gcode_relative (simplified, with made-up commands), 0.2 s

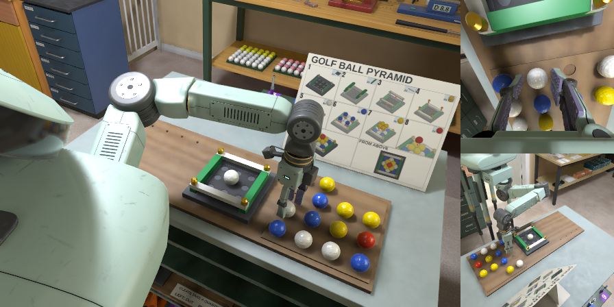R 568 -330 51, 0 0 -100, 91 -42 0, 52. Base. Camera -50 -296 703, 75 14 -64, 22 -98 4

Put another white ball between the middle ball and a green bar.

G91 G1 X0.2 Y0.1 Z-0.5 A0.0 B0.0 C0.0 S11.5
